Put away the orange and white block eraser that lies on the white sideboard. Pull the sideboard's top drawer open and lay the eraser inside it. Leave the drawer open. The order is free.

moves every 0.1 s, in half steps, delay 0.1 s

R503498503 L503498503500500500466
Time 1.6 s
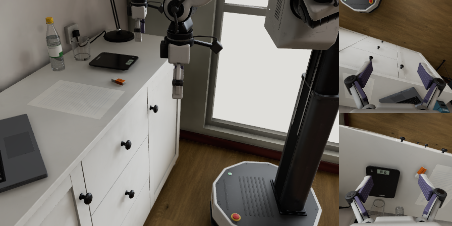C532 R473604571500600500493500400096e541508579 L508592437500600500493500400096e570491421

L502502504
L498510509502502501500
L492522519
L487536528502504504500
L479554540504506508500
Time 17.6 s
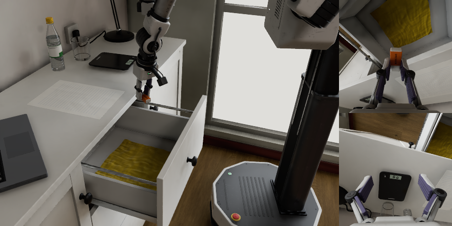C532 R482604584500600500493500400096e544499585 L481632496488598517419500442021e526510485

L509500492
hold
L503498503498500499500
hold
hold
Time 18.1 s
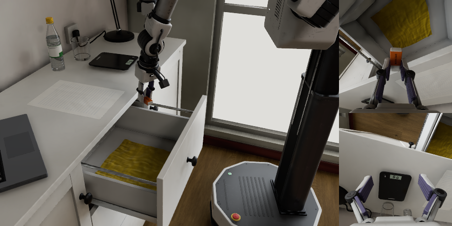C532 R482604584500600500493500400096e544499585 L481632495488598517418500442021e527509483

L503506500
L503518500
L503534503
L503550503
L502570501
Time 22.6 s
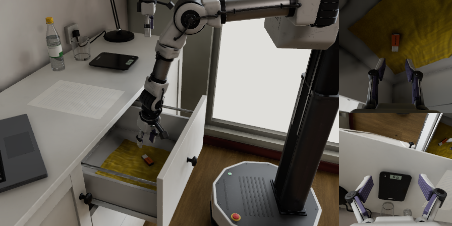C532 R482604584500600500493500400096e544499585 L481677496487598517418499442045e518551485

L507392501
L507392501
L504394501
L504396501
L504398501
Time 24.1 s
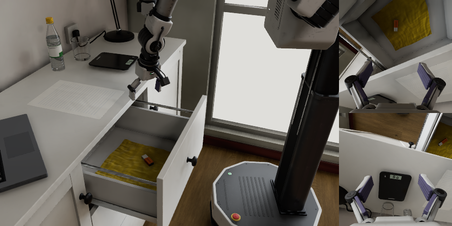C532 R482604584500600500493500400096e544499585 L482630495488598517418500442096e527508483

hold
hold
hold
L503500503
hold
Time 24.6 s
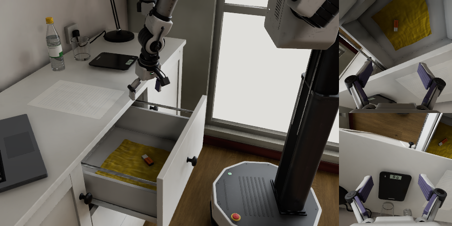C532 R482604584500600500493500400096e544499585 L482630496488598517418500442096e527508483

hold
hold
hold
hold
hold
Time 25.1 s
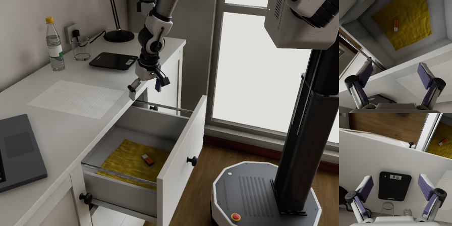C532 R482604584500600500493500400096e544499585 L482630496488598517418500442096e527508483

hold
hold
hold
hold
hold
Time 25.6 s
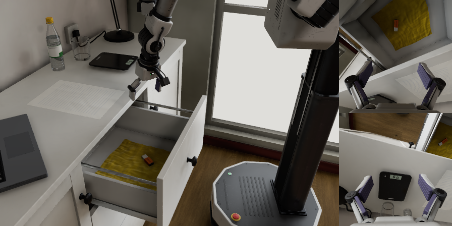C532 R482604584500600500493500400096e544499585 L482630496488598517418500442096e527508483

hold
hold
hold
hold
hold
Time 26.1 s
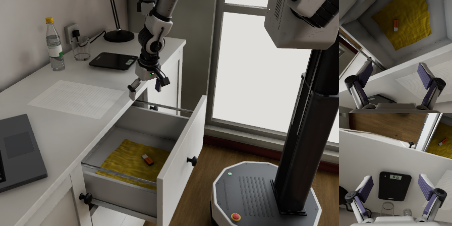C532 R482604584500600500493500400096e544499585 L482630496488598517418500442096e527508483

done
